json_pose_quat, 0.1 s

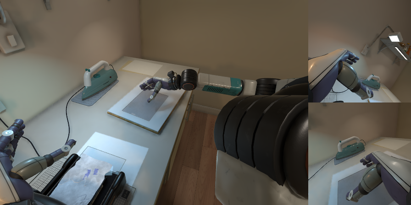R 582 218 93, -4 80 -60, 100 8 5, 93, tips 15 -10 122, 21 103 119, 4 105 123, -13 105 119, -28 102 98. L 251 523 267, 89 -44 -15, -46 -83 -32, 93, tips 15 10 122, 21 -103 119, 4 -105 123, -13 -106 119, -28 -102 98. Camera -15 364 521, 74 -24 -62, -30 -95 1
{"right": {"position": [0.582, 0.218, 0.093], "rotation": [0.313, -0.597, -0.666, -0.320], "gripper": 0.093, "thumb": [0.015, -0.010, 0.122], "index": [0.021, 0.103, 0.119], "middle": [0.004, 0.105, 0.123], "ring": [-0.013, 0.105, 0.119], "little": [-0.028, 0.102, 0.098]}, "left": {"position": [0.251, 0.523, 0.267], "rotation": [0.043, 0.700, -0.292, 0.651], "gripper": 0.093, "thumb": [0.015, 0.010, 0.122], "index": [0.021, -0.103, 0.119], "middle": [0.004, -0.105, 0.123], "ring": [-0.013, -0.106, 0.119], "little": [-0.028, -0.102, 0.098]}}

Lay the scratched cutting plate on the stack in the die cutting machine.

{"right": {"position": [0.592, 0.265, 0.079], "rotation": [0.311, -0.598, -0.665, -0.321]}, "left": {"rotation": [0.043, 0.699, -0.292, 0.651]}}
